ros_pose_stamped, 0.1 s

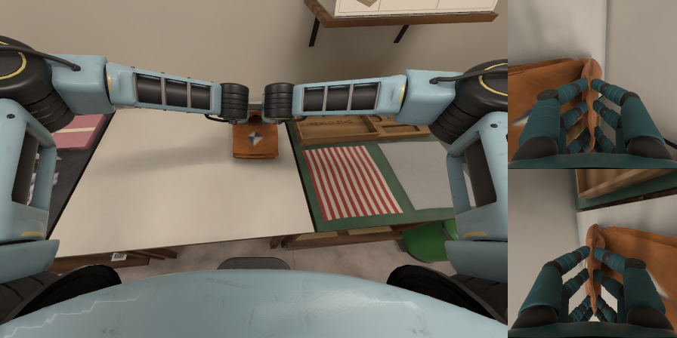R 605 -54 136, 74 0 -67, -67 0 -74, 1, tips 20 -9 132, 19 8 129, -19 7 129, -19 -9 132. L 605 47 136, 74 1 -67, 67 1 74, 0, tips 18 5 130, 19 -11 130, -19 -11 130, -19 6 130. Base. Head 0 57. Camera 124 0 513, 54 0 -84, 0 -100 0
right_pose: {position: {x: 0.6046, y: -0.0541, z: 0.1359}, orientation: {x: -0.648, y: 0.644, z: -0.287, w: 0.288}}
right_gripper: {position: 0.0012}
right_thumb: {thumb_x: 0.0198, thumb_y: -0.0092, thumb_z: 0.1317}
right_index: {index_x: 0.0186, index_y: 0.0081, index_z: 0.1293}
right_middle: {middle_x: -0.0186, middle_y: 0.0073, middle_z: 0.1290}
right_ring: {ring_x: -0.0186, ring_y: -0.0094, ring_z: 0.1318}
left_pose: {position: {x: 0.6049, y: 0.0466, z: 0.1356}, orientation: {x: 0.642, y: 0.649, z: 0.289, w: 0.288}}
left_gripper: {position: 0.0003}
left_thumb: {thumb_x: 0.0177, thumb_y: 0.0051, thumb_z: 0.1304}
left_index: {index_x: 0.0186, index_y: -0.0114, index_z: 0.1304}
left_middle: {middle_x: -0.0186, middle_y: -0.0109, middle_z: 0.1301}
left_ring: {ring_x: -0.0186, ring_y: 0.0062, ring_z: 0.1299}
base: {forward: 0.0000, left: 0.0000, turn_left: 0.000}
head: {pan: 0.001, tilt: 0.999}

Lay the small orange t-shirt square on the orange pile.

right_pose: {position: {x: 0.5872, y: -0.0541, z: 0.1249}, orientation: {x: -0.646, y: 0.642, z: -0.292, w: 0.293}}
right_gripper: {position: 0.0000}
right_thumb: {thumb_x: 0.0183, thumb_y: 0.0249, thumb_z: 0.1080}
right_index: {index_x: 0.0186, index_y: -0.0327, index_z: 0.0945}
right_middle: {middle_x: -0.0186, middle_y: -0.0323, middle_z: 0.0952}
right_ring: {ring_x: -0.0186, ring_y: 0.0354, ring_z: 0.0923}
left_pose: {position: {x: 0.5869, y: 0.0469, z: 0.1245}, orientation: {x: 0.640, y: 0.648, z: 0.293, w: 0.292}}
left_gripper: {position: 0.0000}
left_thumb: {thumb_x: 0.0182, thumb_y: -0.0250, thumb_z: 0.1079}
left_index: {index_x: 0.0186, index_y: 0.0322, index_z: 0.0941}
left_middle: {middle_x: -0.0186, middle_y: 0.0316, middle_z: 0.0949}
left_ring: {ring_x: -0.0186, ring_y: -0.0342, ring_z: 0.0937}
base: {forward: 0.0000, left: -0.0002, turn_left: 0.000}
